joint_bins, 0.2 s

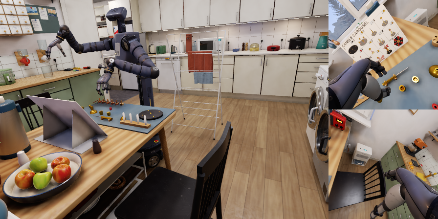R joints 85 19 -57 90 50 -103 55, 607 -61 1187, 0 0 -100, 100 0 0, 96, tips 15 -12 123, 21 106 124, 4 106 125, -13 107 122, -28 104 102. L joints -16 47 16 131 27 -87 45, 405 419 935, 0 0 -100, -88 -48 0, 36, tips 15 -21 124, 24 -72 125, 6 -73 125, -10 -40 66, -21 -39 59. Torso joints 739. Base. Camera 719 1752 1270, -48 -80 -35, -84 53 -7

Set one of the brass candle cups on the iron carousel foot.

128 128 128 128 128 128 128 255 128 128 128 128 128 128 128 128 128 128 128 128 128 128 128 115 120 122 116 119 156 117 96 128 128 128 128 128 128 128 128 128 128 128 128 128 128 128 128 128 128 128
